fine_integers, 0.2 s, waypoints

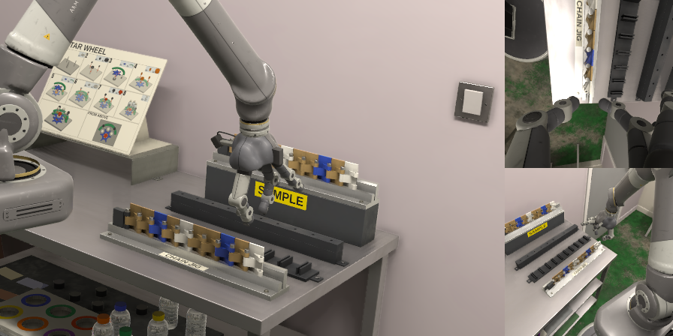R 532 -179 180, 16 4 -99, 96 23 16, 34, tips 0 -29 175, 30 122 159, 0 28 178, -30 123 158. Base. Camera -623 -1369 775, 66 69 -29, 74 -67 8
53174,-17935,18020,18814,23814,1898,3358,0,-2907,17532,3034,12201,15931,0,2782,17800,-3034,12320,15843,0,0,0

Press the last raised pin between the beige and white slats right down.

52482,-18083,19410,18861,23861,1861,3424,0,-2922,17520,3034,12412,15742,0,2818,17795,-3034,12457,15685,-3,-1,-1
